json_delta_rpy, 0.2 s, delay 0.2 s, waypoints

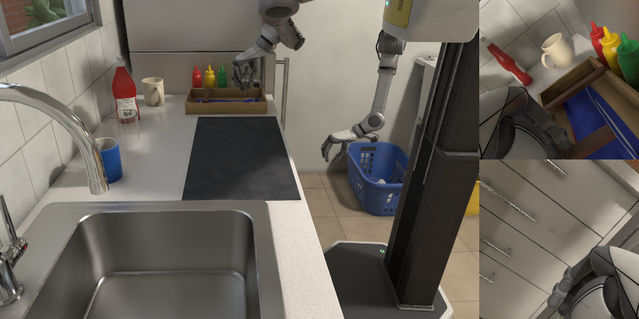R 179 -301 662, 26 0 -97, 97 1 26, 15, tips 16 35 135, 25 66 135, 7 66 135, -11 66 131. L 544 -200 1007, -1 1 -100, -99 -13 1, 8, tips 16 -36 134, 26 -60 136, 7 -61 135, -11 -46 60. Base. Camera 480 1101 1400, 6 -88 -47, -100 -6 0

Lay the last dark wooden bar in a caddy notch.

{"right": {"position": {"x": 0.0, "y": 0.2, "z": 0.2}, "rotation": {"roll": -0.2, "pitch": -0.2, "yaw": 0.0}, "thumb": {"thumb_x": 0.2, "thumb_y": 0.1, "thumb_z": -0.2}, "middle": {"middle_x": -0.3, "middle_y": -0.4, "middle_z": 0.3}, "ring": {"ring_x": 0.0, "ring_y": -0.8, "ring_z": 0.1}}, "left": {"position": {"x": -0.3, "y": -60.0, "z": -7.6}, "rotation": {"roll": -0.4, "pitch": -0.5, "yaw": -0.5}, "grip": 0.00, "thumb": {"thumb_x": 2.6, "thumb_y": -28.2, "thumb_z": -11.4}, "index": {"index_x": -3.5, "index_y": 15.8, "index_z": -6.4}, "middle": {"middle_x": -0.9, "middle_y": 12.5, "middle_z": -6.0}, "ring": {"ring_x": 0.0, "ring_y": 0.8, "ring_z": 0.7}}, "base": {"forward": 0.0, "left": -0.1, "turn_left": 0.0}}
